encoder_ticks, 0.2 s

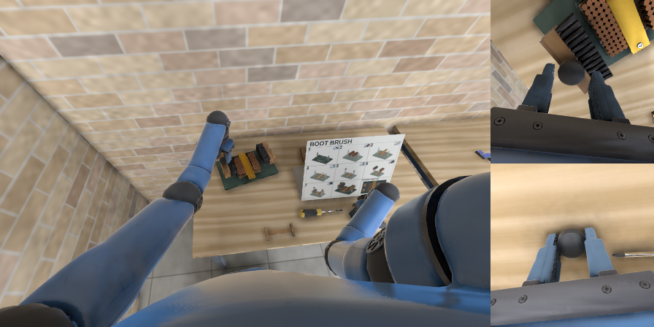R joints 57 10 80 0 -90 -57, 305 -567 17, 0 0 -100, 0 100 0, 34. L joints -23 45 48 0 -93 165, 633 -17 152, 0 0 -100, -61 -79 0, 46. Torso joints 815. Base. Head -11 56. Camera 100 -14 879, 55 -11 -83, -19 -98 0
2702,2159,2959,2049,1029,1397,34,1789,2556,2596,2048,991,3925,46,815,0,0,2048,1922,2685

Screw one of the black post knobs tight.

2701,2156,2995,2049,996,1392,0,1789,2556,2597,2048,990,3924,46,815,0,0,2048,1923,2685
